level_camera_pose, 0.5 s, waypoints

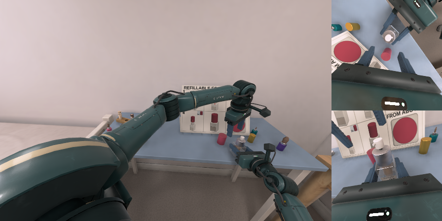R 356 412 406, -3 21 98, 100 0 3, 44. L 331 329 425, 17 98 6, -86 18 -48, 66. Base. Head 44 28. Camera 1211, 0 46 89, 100 0 0
R589603352497521598600500503044 L583582356517598506414518452066 B500500500 E500500

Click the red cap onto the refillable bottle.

R589603352497521598600500503021 L577588363554583513489522403066
